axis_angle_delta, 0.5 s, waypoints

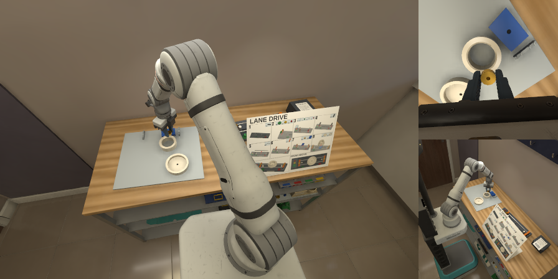R 587 253 109, 0 0 -100, 79 -61 0, 25. Base. Head -9 52. Camera -1 139 763, 61 -9 -78, -15 -99 0

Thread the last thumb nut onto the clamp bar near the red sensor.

position: 1.3 -14.1 0.1; rotation: -0.02 0.01 1.00 20.3; gripper: 1.3
base: 0.0 0.0 0.0
head: -0.2 -0.1
